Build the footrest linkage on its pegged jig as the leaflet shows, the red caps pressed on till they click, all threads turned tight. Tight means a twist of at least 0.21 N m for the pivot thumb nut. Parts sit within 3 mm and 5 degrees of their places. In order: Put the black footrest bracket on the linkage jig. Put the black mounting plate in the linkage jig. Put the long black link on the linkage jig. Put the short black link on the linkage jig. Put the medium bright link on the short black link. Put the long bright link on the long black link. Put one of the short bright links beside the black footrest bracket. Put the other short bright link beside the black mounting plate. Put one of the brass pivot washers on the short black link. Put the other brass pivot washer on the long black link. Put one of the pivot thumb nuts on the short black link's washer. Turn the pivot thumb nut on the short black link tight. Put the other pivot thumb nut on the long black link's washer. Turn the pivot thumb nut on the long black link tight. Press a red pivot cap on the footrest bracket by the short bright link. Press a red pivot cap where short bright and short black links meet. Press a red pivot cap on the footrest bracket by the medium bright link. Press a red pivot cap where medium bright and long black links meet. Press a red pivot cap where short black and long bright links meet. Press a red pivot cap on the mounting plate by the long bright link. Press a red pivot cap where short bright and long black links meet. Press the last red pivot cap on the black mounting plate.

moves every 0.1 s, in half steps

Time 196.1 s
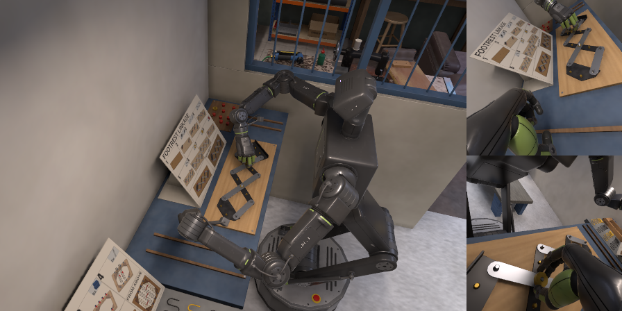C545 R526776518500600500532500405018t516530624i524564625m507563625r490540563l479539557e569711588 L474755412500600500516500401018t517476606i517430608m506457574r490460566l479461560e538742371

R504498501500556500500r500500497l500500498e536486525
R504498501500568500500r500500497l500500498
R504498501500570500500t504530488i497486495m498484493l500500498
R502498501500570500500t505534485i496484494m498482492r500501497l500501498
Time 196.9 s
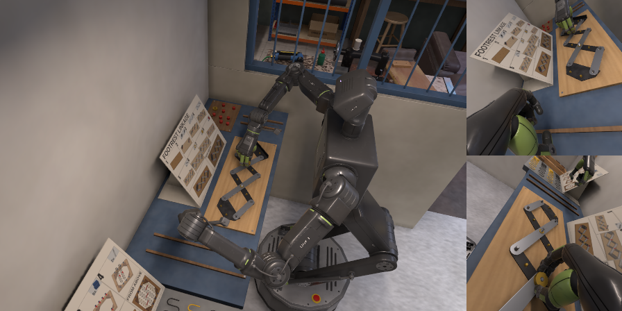C545 R526776519500600500441500419018t515530624i524563625m507563625r490541557l478540552e583706596 L474755412500600500516500401018t517476606i517430608m506457574r490460566l479461560e538742371

R504498499500570500500r500501499l500501499
R503498499500570500500r499501499l500501499
R501498498500570500500r499501499
R498496499500572500500
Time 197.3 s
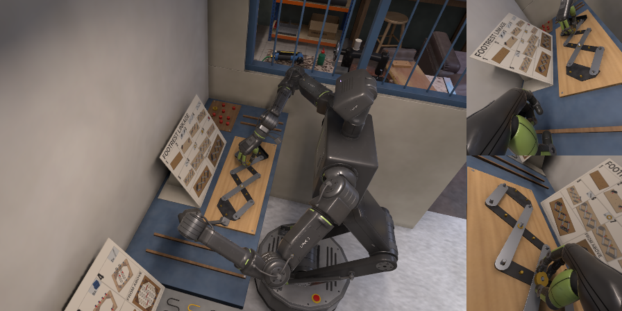C545 R527776519500600500409500458016t514532623i526563625m503562625r490542556l478542551e583712596 L475755412500600500516500401018t517476606i517430608m506457574r490460566l479461560e538742370

R498496499500572500500
R498498499502572501500
R500496500502572501500
R500496500502572501500e436524452
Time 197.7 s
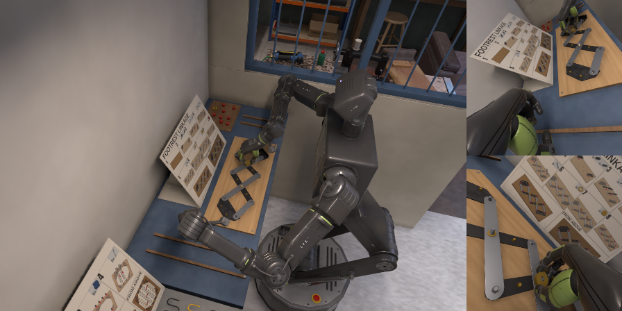C545 R527776518500600499400500509015t513532623i526563625m503561625r490542556l478542551e574719590 L475755412500600500516500401018t517476606i517430608m506457574r490460566l479461560e538742370

R500498500503572499500t508537482i495480492m502482491r500501500e431512448
R499496502503572499500
R499496502503572499500e442516442
R500498500503572499500e441496443
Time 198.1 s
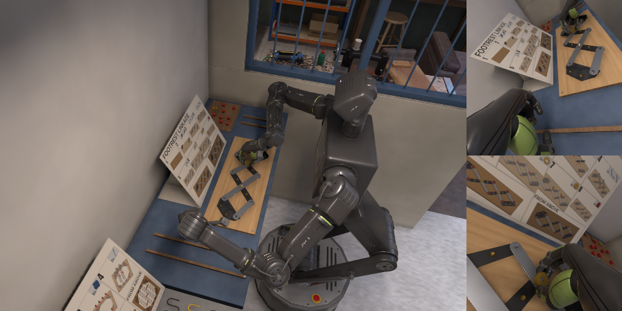C545 R526776518500600499418500558016t512532624i526562625m506562625r490543556l478542551e561723579 L474755412500600500516500401018t517476606i517430608m506457574r490460566l479461560e538742370

R501498503503572499500i494480491e443476444
R501496503503572499500t512537481e450468450
R501496504501572498500e458466451
R502496505501550498500e473472467
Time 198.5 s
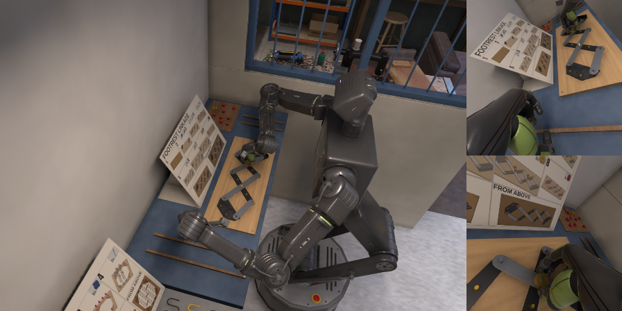C545 R526776518499600499458500591015t507532623i525561624m507563625r490543556l478542551e551717568 L474755412500600500516500401018t517476606i517430608m506457574r490460566l479461560e538742370

Rt517538481
R503496503501506498500
Rt519538481
Rt517533485i496483493m499483492
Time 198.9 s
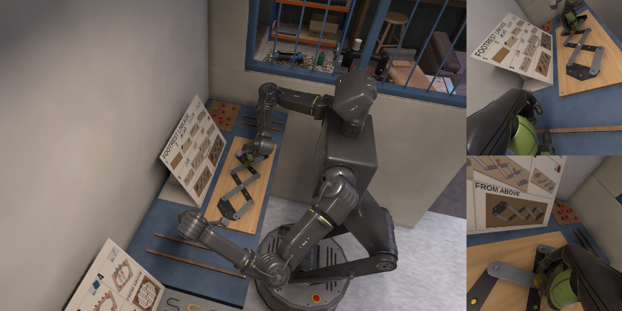C545 R526776518500600500466500594015t507532623i525561624m507563625r490543556l478542551e549716567 L474755412500600500516500401018t517476606i517430608m506457574r490460566l479461560e538742370

R502496501t508515496i498493498m499493497
R502494501t499500500i500501500m500501500e495484496
Rt499498500i500503500m499503500e494476498
Rt500496500i500504500m500504500
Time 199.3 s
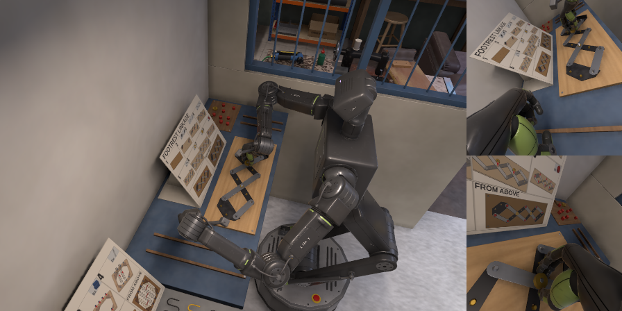C545 R526776518500600500466500594020t506529623i525563625m507565625r490543556l478542551e549713566 L474755412500600500516500401018t517476606i517430608m506457574r490460566l479461560e538742370

Rt504491500i500510500m500509500r500499504l500499503e497488497
Rt508491501i499509501m500506500
Rt507495501i499504501r500498507l501498506
Rt504500501l501499503
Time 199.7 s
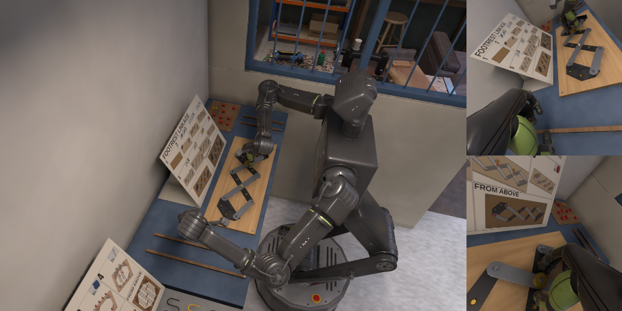C545 R526776518500600500467500594037t513521624i524572625m507572625r490541560l478540554e548712566 L474755412500600500516500401018t517476606i517430608m506457574r490460566l479461560e538742370

Rt502501500r500501503l500500503
Rr500500502l500500502
R501500503500498500500r500500502e498486499
R501500503500476500500r500499502e504480508
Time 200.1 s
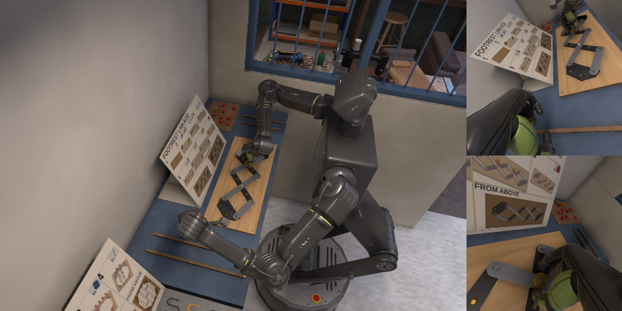C545 R526776518500600500466500594035t514522624i524571626m507572625r490541565l478540558e548711566 L474755412500600500516500401018t517476606i517430608m506457574r490460566l479461560e538742370

R502498501500448500500l501500501
R502498501500434500500e520472533
R502498501499430502500
R504498501499430502500l500499501
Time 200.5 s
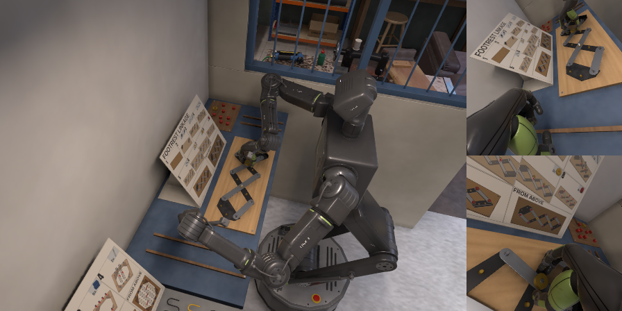C545 R526776518500600500429500570035t514522624i524571626m507572625r490541566l479540559e552705572 L474755412500600500516500401018t517476606i517430608m506457574r490460566l479461560e538742370

R504498501498430499500e542474549
R501498503498430499500
R501498503500430500500
R502498501499430502500e555476549
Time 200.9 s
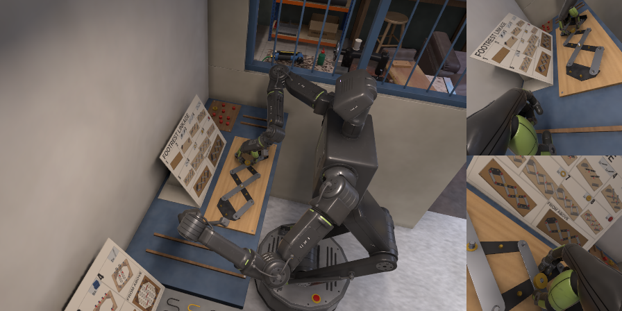C545 R526776518500600500403500526035t514522624i524571626m507572625r490541566l478539560e562700582 L474755412500600500516500401018t517476606i517430608m506457574r490460566l479461560e538742370

R504498501497430501500
R502498501498430499500
R501498503500430500500
R501498503500432500500e547496529
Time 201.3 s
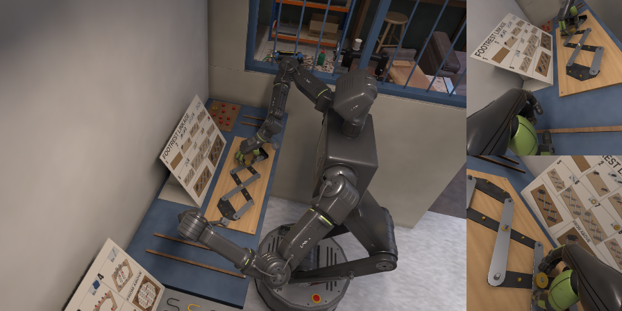C545 R526776518500600501404500473035t514522624i524571626m507572625r490541566l478539560e573696590 L474755412500600500516500401018t517476606i517430608m506457574r490460566l479461560e538741370

R502498501498432499500e542508525
R502498501498432499500e528502516
R502496501498436499500e506480500
R502498501498442499500
